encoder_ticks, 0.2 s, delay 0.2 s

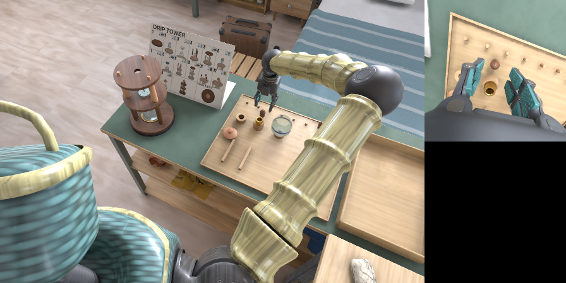R joints 116 41 34 85 118 57 49, 831 -400 105, -1 0 -100, -40 -92 0, 54. Torso joints 687. Camera 0 -215 1065, 54 3 -84, 3 -100 -2
3369,2515,2435,3011,3388,2695,2605,54,687

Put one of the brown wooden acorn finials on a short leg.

3358,2512,2434,3009,3382,2683,2607,54,687
